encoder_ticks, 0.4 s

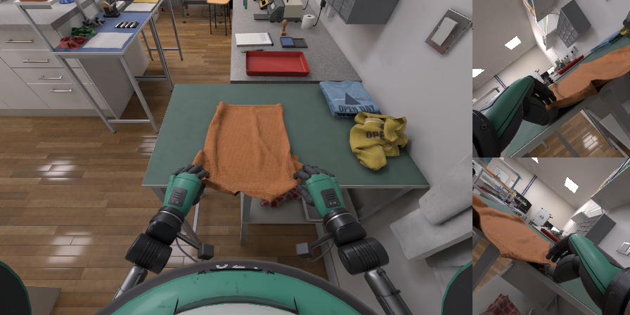R joints -45 17 -2 133 -1 -6 11, 350 -179 937, 65 14 -75, 73 16 66, 12, tips 15 35 123, 21 61 125, 4 62 125, -12 59 121, -28 62 109. L joints -40 13 -16 132 -28 -10 27, 350 92 941, 64 -19 -74, -72 20 -67, 12, tips 15 -35 123, 21 -63 126, 4 -62 125, -13 -63 123, -28 -63 109. Torso joints 363. Base. Head 0 52. Camera 86 0 1412, 59 0 -80, 0 -100 0
1532,2244,2022,3561,2033,1978,2177,12,15,35,123,21,61,125,4,62,125,-12,59,121,-28,62,109,1590,2195,1865,3548,1733,1929,2358,12,15,-35,123,21,-63,126,4,-62,125,-13,-63,123,-28,-63,109,363,0,0,2048,2048,2640

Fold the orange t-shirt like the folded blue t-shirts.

1532,2244,2022,3562,2034,1978,2177,21,15,29,124,21,66,125,4,65,126,-12,67,122,-28,68,109,1589,2194,1865,3549,1732,1929,2358,24,15,-26,124,21,-67,125,4,-66,125,-13,-67,122,-27,-69,110,363,0,0,2048,2048,2640
